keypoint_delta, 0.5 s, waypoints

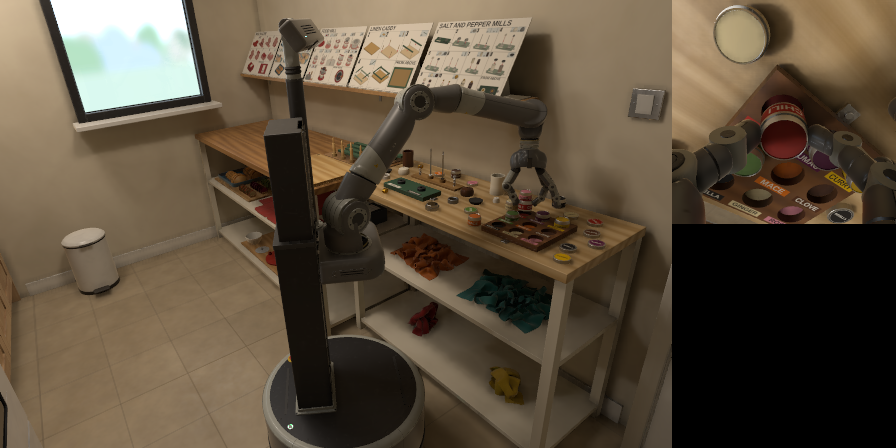R 597 607 1396, -1 99 -12, 95 -3 -31, 37, tips 0 -31 175, 30 94 176, 0 29 177, -30 94 176. Base. Camera 675, -3 42 91, 100 8 0

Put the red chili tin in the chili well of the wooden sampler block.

R501512502514499495485500504t500522493i500500500m500468488r500500500 B500500500
